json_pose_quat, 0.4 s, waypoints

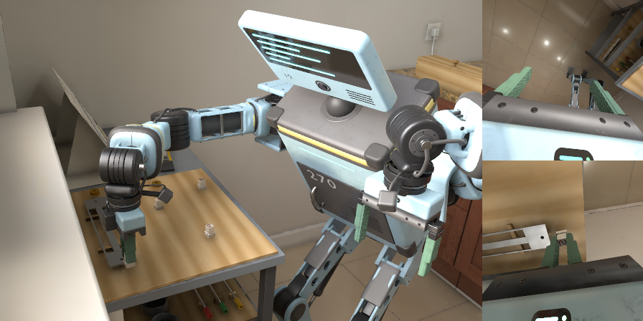R 654 -136 70, 1 1 -100, 22 98 1, 15. L 421 323 229, 0 0 -100, 0 -100 0, 110. Base. Camera 1056 626 697, -62 -65 -43, -74 68 3
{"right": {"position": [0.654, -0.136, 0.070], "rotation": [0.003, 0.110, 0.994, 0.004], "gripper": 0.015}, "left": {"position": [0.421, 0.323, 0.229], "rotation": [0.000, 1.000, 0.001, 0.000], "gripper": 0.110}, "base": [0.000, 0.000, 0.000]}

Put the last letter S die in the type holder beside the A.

{"right": {"position": [0.556, -0.247, 0.085], "rotation": [0.004, -0.055, 0.998, 0.002], "gripper": 0.000}}
